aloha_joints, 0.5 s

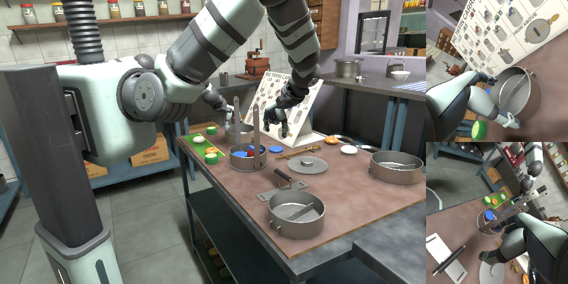R joints 163 42 -16 115 -4 -38 -96, 407 -310 977, 0 0 -100, 37 93 0, 38, tips 12 4 104, 13 73 105, 6 36 62, -8 34 55. L joints 97 4 60 66 42 21 -31, 662 15 873, 15 -2 -99, -99 6 -15, 81, tips 13 11 103, 19 -89 104, 5 -89 105, -8 -34 55. Torso joints 721. Base. Camera -303 -647 1268, 72 59 -37, 60 -79 -9
[1.698, 0.073, 1.047, 1.146, 0.740, 0.373, -0.535, 1.00, 0.013, 0.011, 0.103, 0.019, -0.089, 0.104, 0.005, -0.089, 0.105, -0.008, -0.034, 0.055, 2.852, 0.741, -0.279, 2.012, -0.077, -0.671, -1.679, 0.47, 0.012, 0.004, 0.104, 0.013, 0.073, 0.105, 0.006, 0.036, 0.062, -0.008, 0.034, 0.055, 0.721, 0.000, 0.000, 0.000]

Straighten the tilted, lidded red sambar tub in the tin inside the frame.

[1.605, -0.016, 1.023, 0.995, 0.736, 0.384, -0.505, 1.00, 0.013, 0.010, 0.104, 0.019, -0.088, 0.104, 0.005, -0.089, 0.105, -0.008, -0.034, 0.055, 2.852, 0.740, -0.278, 2.013, -0.077, -0.671, -1.679, 0.47, 0.012, 0.005, 0.104, 0.013, 0.073, 0.105, 0.006, 0.036, 0.062, -0.008, 0.034, 0.055, 0.721, 0.000, 0.000, 0.000]
